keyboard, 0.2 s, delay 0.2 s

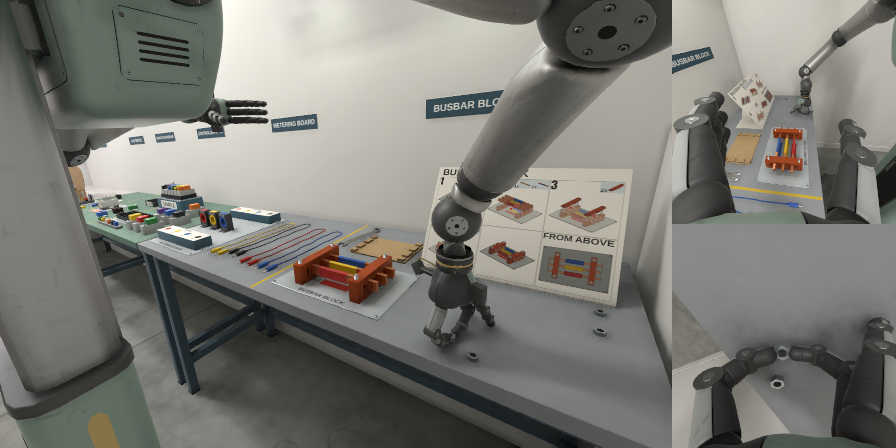R 189 382 477, 1 100 1, 82 -2 57, 12, tips 0 -17 129, 23 94 137, 0 12 130, -23 94 137. L -246 -61 866, 86 15 -48, -50 14 -85, 126, tips 0 76 145, 23 -74 147, 0 -74 147, -23 -74 147. Base. Camera 387, -2 29 96, 100 7 0

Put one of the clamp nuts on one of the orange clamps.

R> a17 r41 w17 q10 x12 index 0 -2 1 ring 0 -1 1
